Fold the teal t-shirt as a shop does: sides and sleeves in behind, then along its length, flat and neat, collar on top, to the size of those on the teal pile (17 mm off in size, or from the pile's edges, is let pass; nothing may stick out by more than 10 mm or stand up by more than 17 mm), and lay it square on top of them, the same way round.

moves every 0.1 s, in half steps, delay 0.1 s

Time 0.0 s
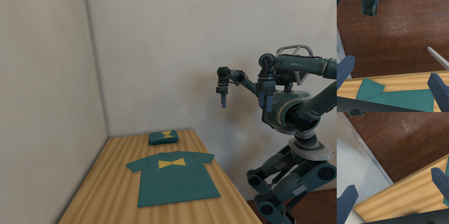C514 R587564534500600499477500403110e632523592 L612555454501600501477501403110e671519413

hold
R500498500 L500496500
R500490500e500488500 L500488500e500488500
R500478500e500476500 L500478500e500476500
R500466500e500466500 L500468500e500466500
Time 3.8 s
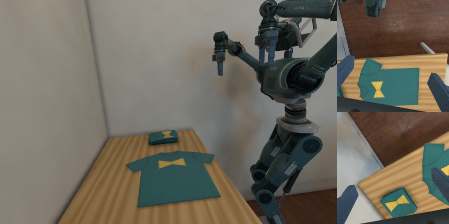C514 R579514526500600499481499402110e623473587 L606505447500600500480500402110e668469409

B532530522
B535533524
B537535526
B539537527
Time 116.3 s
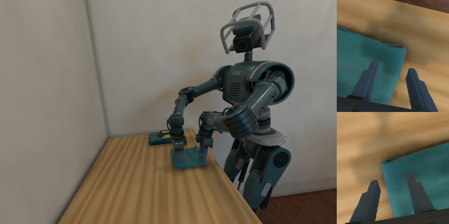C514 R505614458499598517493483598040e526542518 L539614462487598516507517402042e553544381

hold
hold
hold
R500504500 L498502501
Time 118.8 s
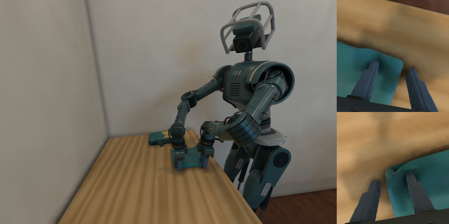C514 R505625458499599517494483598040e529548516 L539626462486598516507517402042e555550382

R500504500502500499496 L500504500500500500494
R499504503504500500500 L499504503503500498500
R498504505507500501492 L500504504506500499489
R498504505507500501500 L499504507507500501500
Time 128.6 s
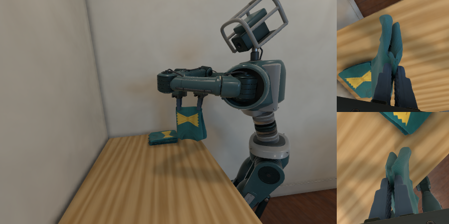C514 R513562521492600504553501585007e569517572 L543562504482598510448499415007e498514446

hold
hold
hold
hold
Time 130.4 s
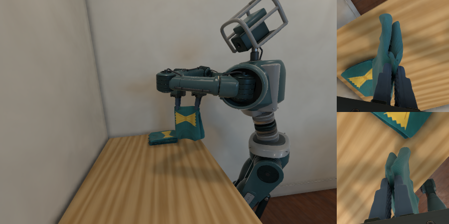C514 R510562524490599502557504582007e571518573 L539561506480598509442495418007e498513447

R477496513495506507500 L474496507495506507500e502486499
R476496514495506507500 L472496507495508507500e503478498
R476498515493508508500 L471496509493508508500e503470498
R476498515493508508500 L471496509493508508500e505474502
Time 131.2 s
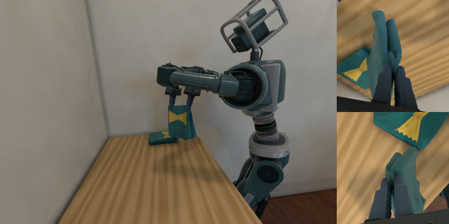C514 R500560530479598494565518574007e573520575 L526560509470595502435481426007e499507448

R471496518492510511500 L466496512494510510500
R469498519492510511500 L463496511492510511500
R469498519492510511500 L463496511492510511500
R469498519494510510500 L463498511494510510500
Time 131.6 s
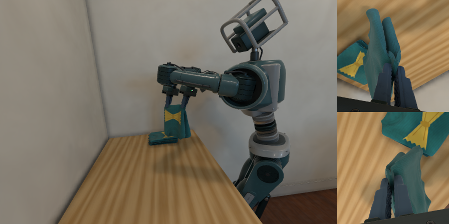C514 R493559535471595491569527568007e574522576 L519559512463593500431473432007e499506449

R470498521494512510500 L461498512494510510500
R468498520493512513500 L460496515494512510500
R469498522493512513500 L462496514492512511500
R469498522494512510500 L460498515493512513500
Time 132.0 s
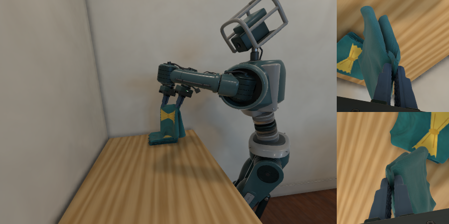C514 R487559539463592489571536560007e574523576 L510559515456590499429465440007e500505449

R469498522494512510500e500502500 L459498513495512512500
R469498522495512512500e504500503 L459498513495512512500
R470498524495512512500 L459498516495512512500
R470500524495512512500 L460498518495512512500
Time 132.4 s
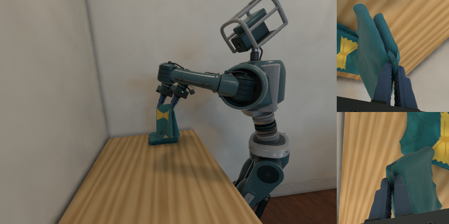C514 R480559544455588489573544552007e574524576 L501558518449586499427456448007e500504450

R468500525495512512500 L460500518494512510500
R470498524495512512500 L460498518495512512500
R471498525495514512500 L460498518495514512500e505492504
R471500525495514512500 L462498519495514512500
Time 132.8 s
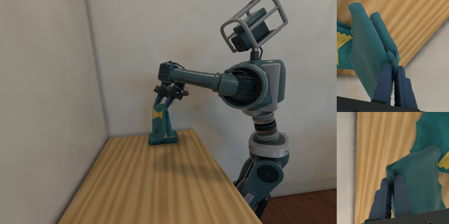C514 R473558550446584490573552544007e574526576 L492558522442581501427448456007e501504451

R470500524496514514500 L461498520497512511500
R470498524498512513500 L461498520497512511500
R471498523497512511500 L460500518497514511500e497514502
R472498524497514511500 L461500517497514511500
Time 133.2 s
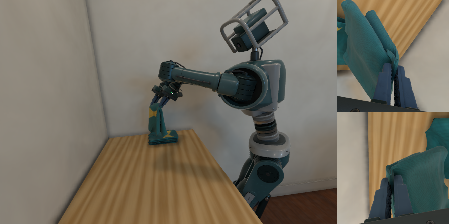C514 R467558555438579494572560535007e573528575 L484558527435576505427441465007e502504452

R472500524497514511500 L461500517497512511500
R473500522497512511500 L461498517498512513500
R473500522497512511500 L464498518500512512500
R472498520500512512500 L463498516499512510500
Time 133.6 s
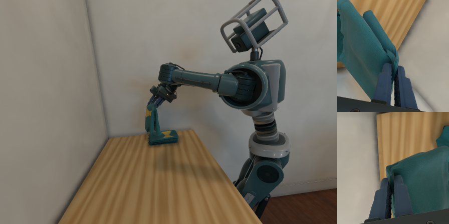C514 R461558560432573498570566527007e572529573 L475558531430571510430434473007e501506453

R473498517500512512500 L462500514499512510500
R473500517499512510500 L464500513499512510500
R475500516499510510500 L466500512499510510500
R474500515499510510500 L465500510499510510500
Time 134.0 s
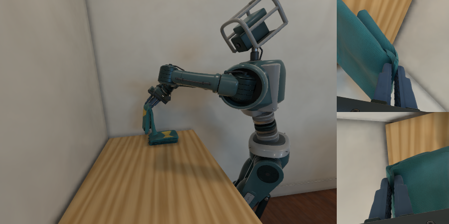C514 R455558565427568504567571520007e570530571 L467558534426566516433429480007e501507453

R476500514498510508500 L466500509498510508500
R476502511498510508500 L466500509498510508500
R476502511499510510500 L468502509498508508500e501500502
R476502511500508509500 L471502509498508508500
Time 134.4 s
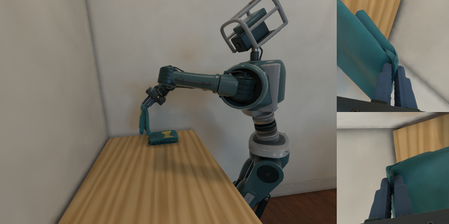C514 R450558567423563508564576514007e567530567 L460558537423561520436424486007e500509452

R476502511499508507500 L473500508499508507500
R479502507499508507500 L473502506499508507500
R482504508499508507500 L472504504499508507500
R482504508498506505500 L476504506501506506500
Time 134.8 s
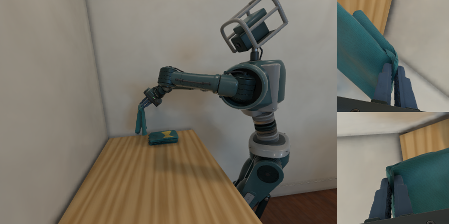C514 R445559570420559513560579510006e564531563 L453558538421557524440421490006e500509452

R483502507498506505500 L478502505501506506500
R484500504500506504500 L482502505498506505500
L489500501
hold
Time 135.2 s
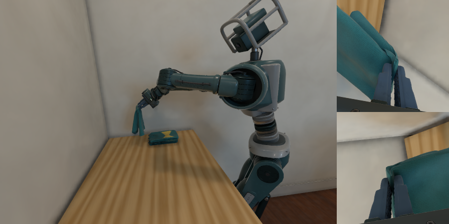C514 R442560571419556516557582507006e561531558 L448559540420553528443418493006e500511452

L500500500
hold
hold
hold
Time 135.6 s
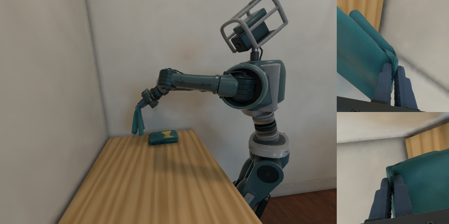C514 R441560571419556516557582507006e561531557 L448559540420553528443418493006e500511452

hold
hold
hold
hold
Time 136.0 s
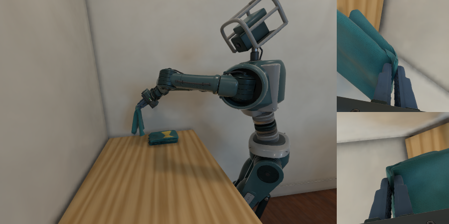C514 R441560571419556516557582507006e561531557 L448559540420553528443418493006e500511452

hold
hold
hold
hold
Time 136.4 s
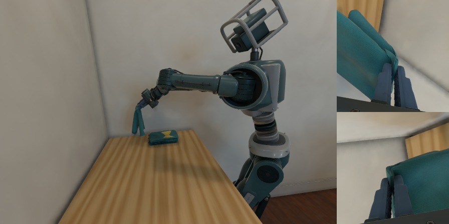C514 R441560571419556516557582507006e561531557 L448559540420553528443418493006e500511452

hold
hold
hold
hold
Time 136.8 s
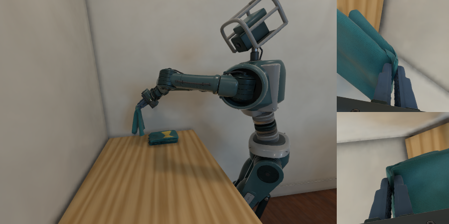C514 R441560571419556516557582507006e561531557 L448559540420553528443418493006e500511452

hold
hold
hold
hold
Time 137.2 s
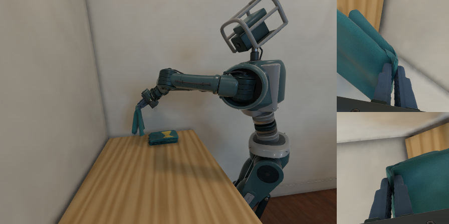C514 R441560571419556516557582507006e561531557 L448559540420553528443418493006e500511452

R501506502 L503506501
R504512503499500503500 L505512502502500499500
R506518503 L508518502
R508518502500500500500 L510518501
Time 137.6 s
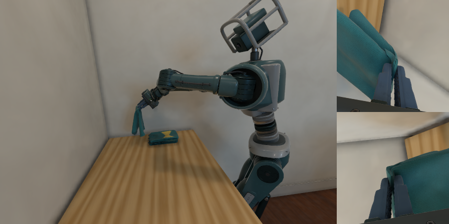C514 R442561571418555516557582507006e562532558 L448561540420553528443418493006e500512452

R510520501e509502516 L512518500
R513520502e511504519 L512518500
R516520505499500498500 L514520501499500498500
R517520502 L517520502
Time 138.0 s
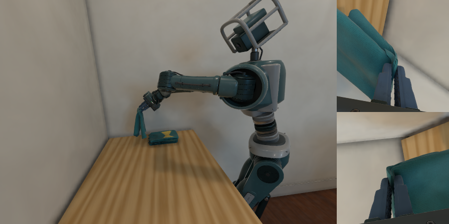C514 R444565572418555516557582507006e564533562 L451565540420554528443418493006e500514453

R518520504501500497500 L518520504501500497500
R519520501 L520520503
R523520504 L523518504e504498507
R524520503499500498500 L524518503501500497500e503498505
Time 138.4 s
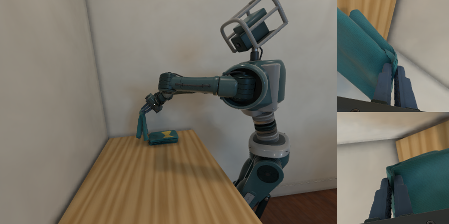C514 R448569572419557516558581507006e567536566 L455569541421555528441419493006e500516454

R527518503501500497500 L528516505
R529516502 L529518502
R530518504501500497500 L530518504499500498500
R530520504 L530520504
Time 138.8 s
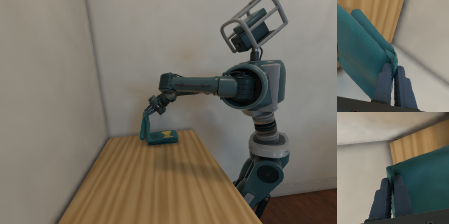C514 R453573573420558516559580508006e572539572 L460573541422556528440420492006e500516455

R530520504499500498500 L530520504501500497500
R528520505 L529520502
R527520503501502497500 L528518505501502497500
R527520503 L528520505
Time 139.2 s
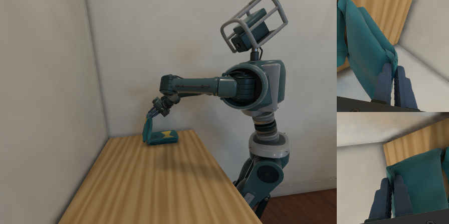C514 R460578574421559516561579508006e577541576 L467577542423557528439421492006e501519457

R527520503499500498500 L527522503
R527522503 L527522503499500498500
R527520503501500497500 L527520503501500497500
R527520503501500497500 L527520503
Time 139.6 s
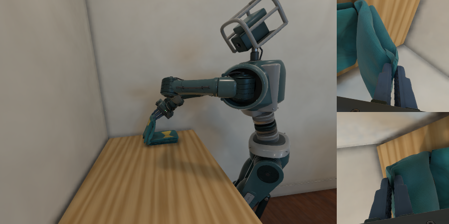C514 R466582574422560516562578507006e582544580 L473582543424558529438422492006e502521459

R527520503 L524520503
R525522504499500498500 L524520503499500498500
R523520504501500497500 L525520504501500497500
R523518504501500497500 L524520503501500497500e506506510
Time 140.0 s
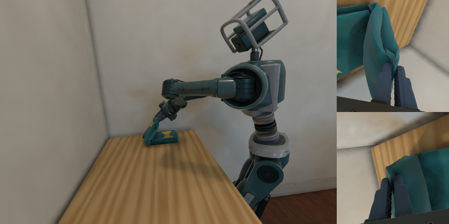C514 R471586575423561516563577508006e587546583 L478586543425559529437423492006e503524461

R522518502 L523518504e507506512
R520518503499500498500 L520516503501500497500e506504510
R519518501 L520516503e505510509
R517514502501500497500 L517514502501500497500
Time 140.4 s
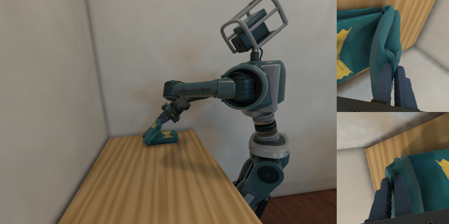C514 R476591576424563516564576508006e591548584 L483590544426560529435424492006e504526463

R517516502 L517516502
R515512503 L515512503499500498500
R514512501499500498500 L514514501499500498500
R512510500 L512512500
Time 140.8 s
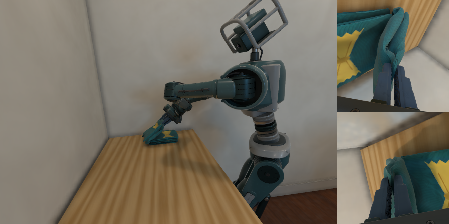C514 R480594576425563517565575508006e593549586 L487593544427561529434425492006e505528464

hold
R503502501
hold
R500500500
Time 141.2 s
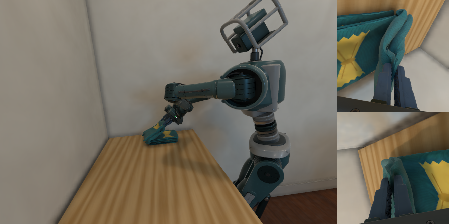C514 R481595576425564517566575508006e595549586 L488595544427562529434425492006e506529465

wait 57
R504504500501502497500 L505504502
R509508500 L511508503499502498500
R512510500 L513510502
R513512502 L513510502
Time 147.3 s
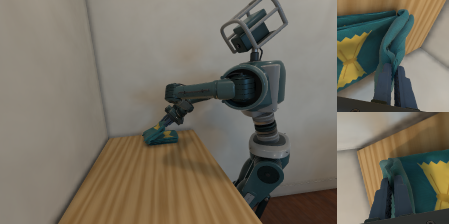C514 R482596576426565517567574508006e595550586 L489596545427562529434426492006e506529465

R513512502 L514512501
R515512503499500498500 L514512501501500497500
R517512502 L514514501
R516514500501500497500e511498503 L517514502
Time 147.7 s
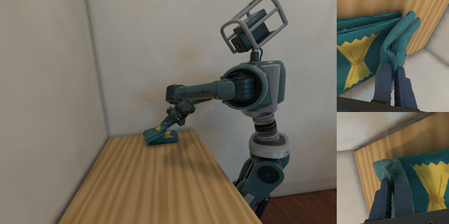C514 R485599576426565517567574508006e597551587 L492598545428563529433426492006e507531466

R517516502e511498503 L520514503
R518516504 L520516503
R520518503 L519516501
R519514501 L519514501501500497500
